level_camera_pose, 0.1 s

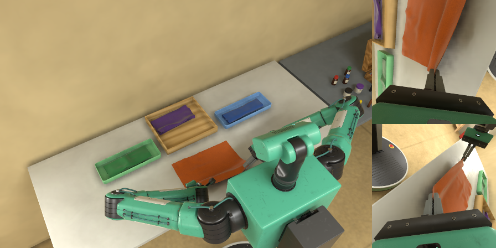R 279 1523 983, -68 63 -37, -70 -70 10, 2. L -10 1526 840, -20 81 54, 44 57 -70, 2. Base. Camera 1566, -2 77 64, 100 2 0
R570881496432563463430430510002 L498881460480581554544557430002 B500500500

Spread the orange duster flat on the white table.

R571883494434566464430428497000 L499884458478579557542560432000
